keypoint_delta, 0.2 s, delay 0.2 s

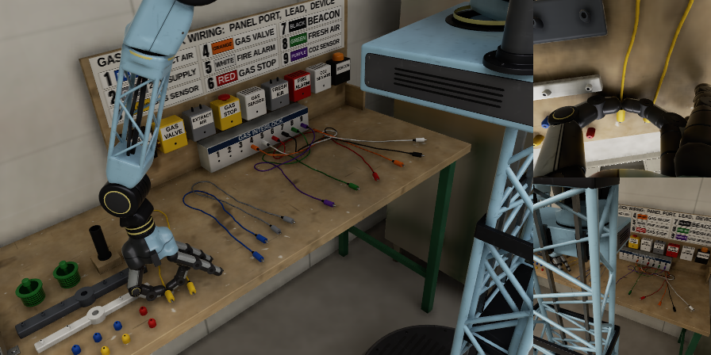R -296 751 744, 11 99 -4, 87 -8 48, 0, tips 0 -14 158, 30 119 162, 0 9 160, -30 121 160. Base. Camera 757, -5 53 85, 100 9 0

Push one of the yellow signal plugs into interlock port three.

R500494500495500498503499502t500503498i500497502m500495498r500496503 B500500500
